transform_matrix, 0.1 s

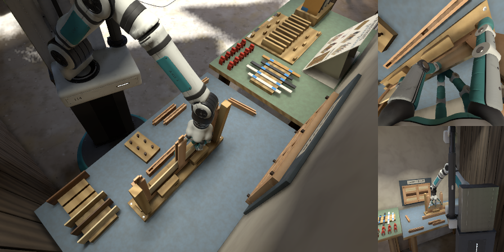R 496 320 120, 2 -6 -100, 93 37 -1, 8, tips 0 -12 146, 100 -33 140, 8 10 146, -7 9 147, -89 -29 145. Base. Camera 845 70 934, -46 27 -85, 44 89 5
matrix: -0.369 0.929 0.016 0.496 0.928 0.369 -0.056 0.320 -0.058 -0.006 -0.998 0.120; gripper: 0.008; thumb: 0.000 -0.012 0.146; index: 0.100 -0.033 0.140; middle: 0.008 0.010 0.146; ring: -0.007 0.009 0.147; little: -0.089 -0.029 0.145
base: 0.000 0.000 0.000

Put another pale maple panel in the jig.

matrix: -0.369 0.929 0.017 0.496 0.928 0.369 -0.056 0.320 -0.058 -0.005 -0.998 0.140; gripper: 0.014; thumb: 0.000 -0.017 0.146; index: 0.102 -0.033 0.139; middle: 0.010 0.013 0.146; ring: -0.009 0.013 0.147; little: -0.093 -0.030 0.143
